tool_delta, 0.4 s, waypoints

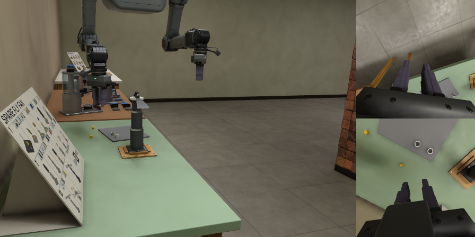R -343 260 1369, -1 100 1, 93 1 -37, 28. L 116 164 1632, 0 100 1, -25 0 -97, 27. Base. Camera 438, 1 23 97, 100 -3 0

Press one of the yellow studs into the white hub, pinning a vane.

R512443623499500541500 L500500500 B500500500
